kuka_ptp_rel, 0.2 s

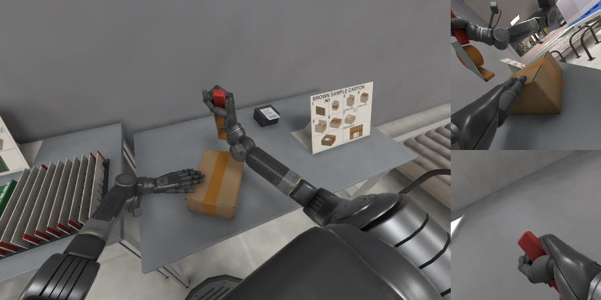R joints 14 34 -17 97 45 40 37, 527 -258 423, 72 60 35, 10 -60 80, 0, tips 28 52 114, 21 44 91, 6 33 77, -8 26 74, -20 25 71. L joints 48 -2 -49 33 102 -68 -98, 470 -104 48, -8 -43 -90, 18 88 -44, 30, tips 56 -104 75, 27 -144 96, 4 -154 101, -18 -145 97, -40 -123 85. Torso joints 368. Base. Head -32 46. Camera 61 -45 701, 59 -37 -72, -53 -85 0

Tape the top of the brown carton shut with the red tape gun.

R: PTP_REL {A1 3.38, A2 0.45, A3 0.29, A4 -4.90, A5 2.33, A6 -1.79, A7 3.97}
L: PTP_REL {A1 -0.27, A2 0.25, A3 0.00, A4 0.71, A5 -0.12, A6 0.43, A7 0.31}
L: GRIP(14.8)
L: SET_thumb({thumb_x -1.3, thumb_y -0.3, thumb_z -0.2})
L: SET_middle({middle_x -0.3, middle_y 1.8, middle_z 0.1})
